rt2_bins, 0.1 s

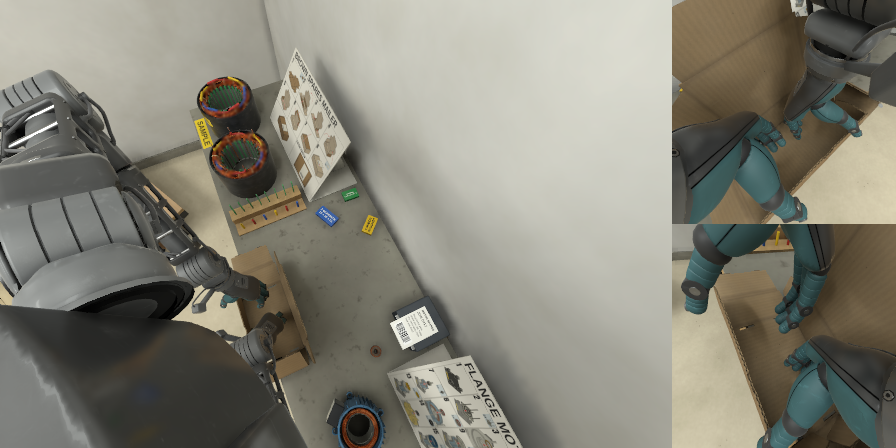R 17 169 43, -43 -6 -90, 81 40 -42, 96, tips 16 -11 122, 21 104 125, 4 106 125, -13 106 122. L 25 264 104, -43 -3 -90, -81 46 37, 81, tips 15 1 124, 22 -94 125, 4 -94 126, -12 -95 121. Base. Head 55 69. Camera 192 46 931, 21 30 -93, 82 -57 0

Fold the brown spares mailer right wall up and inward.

0 128 128 128 128 128 128 26 128 128 128 128 128 128 128 128 128 128 128 128 128 129 116 128 128 125 40 128 128 128 128 128 128 128 128 128 128 128 128 128 128 128 128 128
